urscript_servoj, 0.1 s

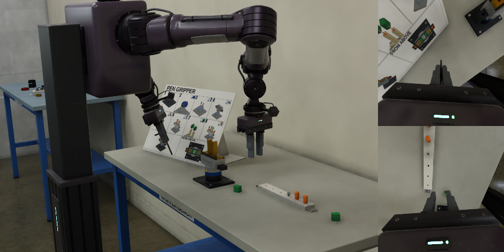R joints 95 48 -119 110 -65 -4 48, 420 -216 140, -1 0 -100, -98 -19 1, 26. L joints 79 84 -121 132 -35 -25 -100, 321 235 110, 26 -23 -94, -65 -76 1, 5. Torso joints 834. Base. Camera -551 -1636 621, 45 86 -22, 88 -47 -5
servoj([1.6620, 0.8456, -2.0717, 1.9118, -1.1409, -0.0770, 0.8444]) # right
rq_move(195) # right
servoj([1.3725, 1.4649, -2.1035, 2.3083, -0.6063, -0.4420, -1.7534]) # left
rq_move(244) # left
set_torso([0.834])
set_base([0.000, 0.000, 0.0000])

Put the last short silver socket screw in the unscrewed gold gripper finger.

servoj([1.6732, 0.8777, -2.1156, 1.8142, -1.1053, -0.0388, 0.4927]) # right
servoj([1.3725, 1.4663, -2.1038, 2.3090, -0.6072, -0.4416, -1.7542]) # left
rq_move(254) # left
set_base([0.000, 0.000, 0.0001])
